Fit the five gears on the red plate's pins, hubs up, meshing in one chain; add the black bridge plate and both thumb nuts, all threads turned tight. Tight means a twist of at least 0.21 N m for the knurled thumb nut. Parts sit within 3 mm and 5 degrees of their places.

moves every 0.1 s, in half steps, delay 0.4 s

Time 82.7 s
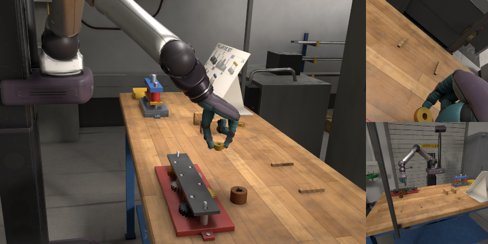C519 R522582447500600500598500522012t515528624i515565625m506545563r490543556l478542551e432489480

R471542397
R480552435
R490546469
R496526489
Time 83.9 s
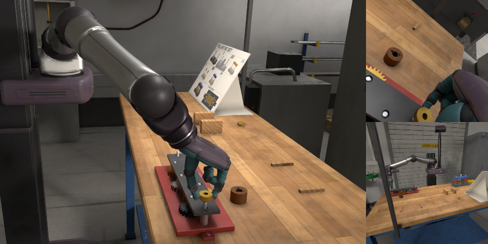C519 R513593411500600500598500522012t515528624i515565625m506545563r490543556l478542551e436518469

R500508503
R499510502
R499510502
R499510502
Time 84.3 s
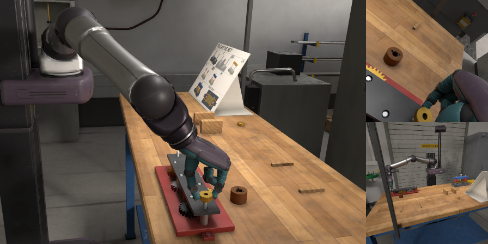C519 R514594411500600500598500522012t515528624i515565625m506545563r490543556l478542551e436518469

R499508502500504500500
R499504502500530500500
R500500503500562500500
R500500503500588500500
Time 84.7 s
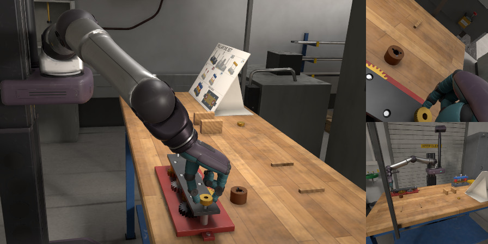C519 R514596411500600500598500522012t515528624i515565625m506545563r490543556l478542551e436520469

R499500504500608500500
R497500503500604500500
R496500502498572499500
hold
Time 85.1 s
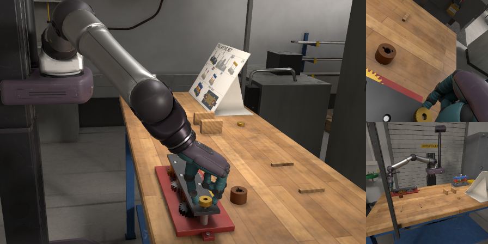C519 R514596411499600501600501493012t515527624i515564625m506545563r490543556l478542551e434509470

hold
hold
hold
Rt502510498i501492498
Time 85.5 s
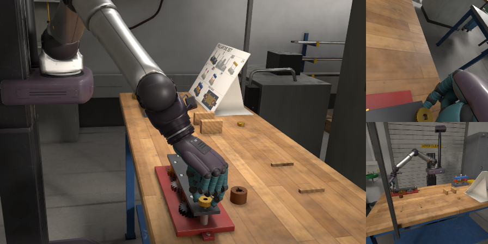C519 R514596411500600501586500450012t513527624i515564625m506545563r490543556l478542551e439497478

R499500502500496500500t500502500i500499500
R499500502500490500500t500498500i500502500
R499500502500482500500t500496500i500504500
R497500500500464500500t500493500i500508500m500500502r500499501l500499501
R499498502500444500500t501481500i500520500m500499506r500499502l500500503
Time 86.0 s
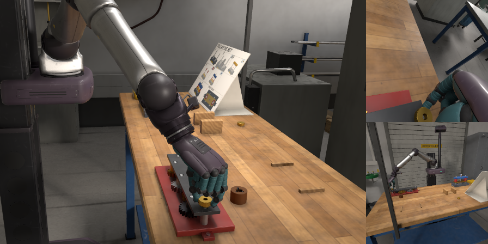C519 R514596411500600500586500449012t514527624i515565625m506545563r490543556l478542551e439497478

R497498500498430499500t501485500i500516500m500498507r500498506l501498505
R497498500498426499500m500499507r500499504l500499503
R497498500498424499500m500500505r500499507l501497504
R493500499501428498500m500500504r500499505
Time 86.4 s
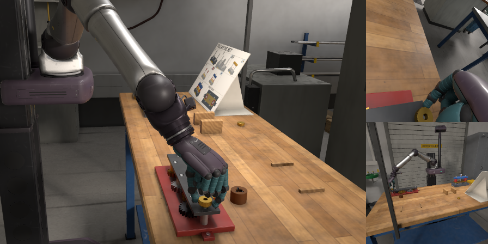C519 R514597411500600501592501462022t513521625i515571626m506545564r490543556l478541552e436501474

R471500496501450498500m500500502l501499503
R451500492501474498500m500500501r500500502
R452496482
R467496474500498500500l500501501
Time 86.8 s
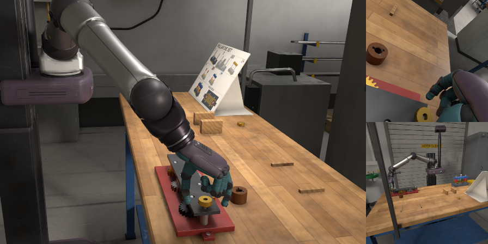C519 R514597410499600500600501505041t514508625i515585625m506543572r490541563l478539557e434515469

R478500473
R474500478i500494500
R470500489i500492500
R466498499i500491501
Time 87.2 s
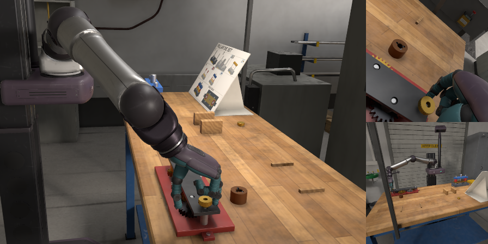C519 R508597408500600500598499522043t515508625i515589625m506543574r490540566l479538559e432519467

R470498513i502489501
R475498526i503489501
R485500538i504492501
R496502541i503498500
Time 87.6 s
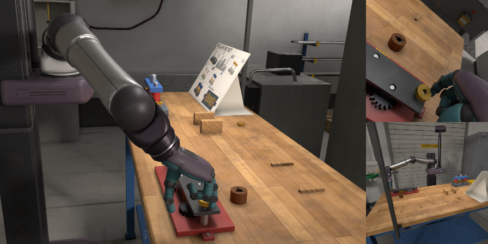C519 R504597404500600500598500521044t515508625i513591624m506543574r490540566l479539560e430520466

R507502538i502502500
R514502526i501505500
R521500513i500506500
R523500501i500508500
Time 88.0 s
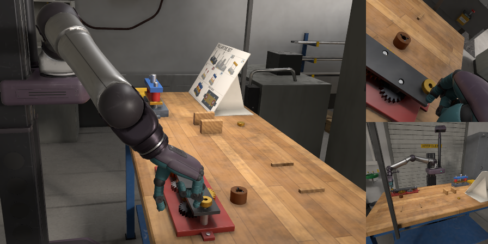C519 R500596407500600500598500521038t515508625i514578625m506543574r490540566l479539560e426515466

R523500489i499510500
R521500476i498512500
R513498467i496512500
R504498459i494510499
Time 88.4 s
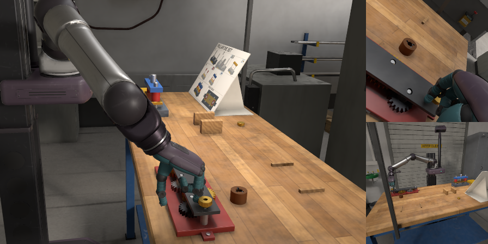C519 R502597412500600500598500522037t514508625i517577625m506543574r490540566l479539560e427512467

R491498462
R481498473i496494500
R475498489i498491501
R473498500i500490501
